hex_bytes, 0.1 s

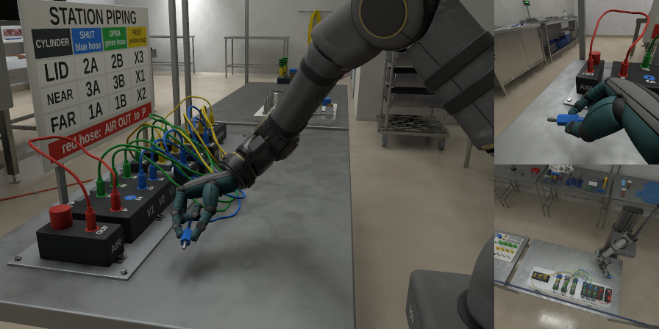R -88 303 589, -17 68 -71, -97 -1 23, 1, tips 8 30 104, 14 50 105, 6 37 53. Base. Camera 357, 0 31 95, 100 0 0

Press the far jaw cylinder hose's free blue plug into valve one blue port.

7F281F7B9804734798FFF800800800800800800800800800800800800
